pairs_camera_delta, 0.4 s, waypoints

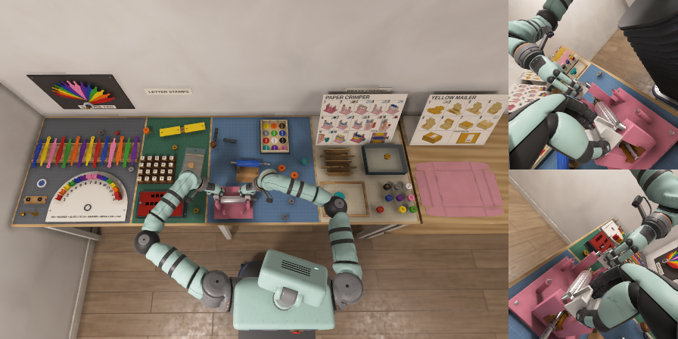R -32 118 1321, 0 37 93, -100 0 0, 18, tips 13 23 104, 20 54 105, 6 54 105. L -177 118 1322, 1 36 93, -100 -1 1, 18, tips 13 -23 104, 20 -54 105, 5 -53 106. Base. Camera 1420, 0 -37 -93

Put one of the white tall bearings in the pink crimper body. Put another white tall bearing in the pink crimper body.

R: position x=-1 y=+1 z=+8 rotation rx=+0.3 ry=-0.4 rz=+0.2 grip=-15 thumb thumb_x=+3 thumb_y=+20 thumb_z=-7 index index_x=-2 index_y=-10 index_z=-3 middle middle_x=-1 middle_y=-10 middle_z=-4 | L: position x=-1 y=+3 z=+8 rotation rx=+0.3 ry=-0.1 rz=+0.0 grip=-15 thumb thumb_x=+1 thumb_y=-20 thumb_z=-6 index index_x=-1 index_y=+10 index_z=-3 middle middle_x=+0 middle_y=+9 middle_z=-4 | base forward=+0 left=+0 turn_left=+0.0
